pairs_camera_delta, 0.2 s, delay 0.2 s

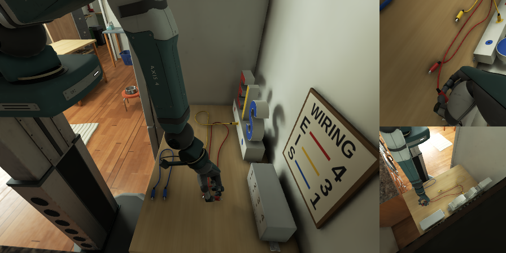R 79 222 518, 25 96 -16, 58 -2 81, 0, tips 18 36 106, 19 56 108, 7 44 63. Base. Camera 541, -3 -79 -62

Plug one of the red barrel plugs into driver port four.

position x=+30 y=+19 z=-23 rotation rx=-4.2 ry=-16.3 rz=+1.6 thumb thumb_x=+3 thumb_y=+20 thumb_z=-13 index index_x=+5 index_y=-20 index_z=-15 middle middle_x=+0 middle_y=+0 middle_z=+0 | base forward=+0 left=+0 turn_left=+0.0
